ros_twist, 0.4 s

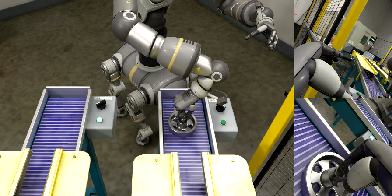R 649 -300 46, 1 0 -100, -33 -94 -1, 5, tips 13 26 105, 13 50 105, 6 38 53, -9 36 47, -19 36 43. L 583 106 162, 11 -98 -19, -96 -6 -28, 81, tips 13 10 103, 18 -89 104, 3 -89 105, -11 -90 102, -24 -88 86. Camera 1050 -711 770, -56 37 -74, 55 83 0

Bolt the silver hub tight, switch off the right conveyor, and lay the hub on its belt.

right_twist: {linear: {x: -0.002, y: 0.001, z: 0.000}, angular: {x: -0.01, y: -0.01, z: -1.45}}
right_gripper: {position: 0.000}
right_thumb: {thumb_x: 0.000, thumb_y: 0.000, thumb_z: 0.000}
right_index: {index_x: 0.000, index_y: 0.000, index_z: 0.000}
right_middle: {middle_x: 0.000, middle_y: 0.000, middle_z: 0.000}
right_ring: {ring_x: 0.000, ring_y: 0.000, ring_z: 0.000}
right_little: {little_x: 0.000, little_y: 0.000, little_z: 0.000}
left_twist: {linear: {x: 0.000, y: 0.000, z: 0.000}, angular: {x: 0.00, y: 0.00, z: 0.00}}
left_gripper: {position: 0.081}
left_thumb: {thumb_x: 0.000, thumb_y: 0.000, thumb_z: 0.000}
left_index: {index_x: 0.000, index_y: 0.000, index_z: 0.000}
left_middle: {middle_x: 0.000, middle_y: 0.000, middle_z: 0.000}
left_ring: {ring_x: 0.000, ring_y: 0.000, ring_z: 0.000}
left_little: {little_x: 0.000, little_y: 0.000, little_z: 0.000}
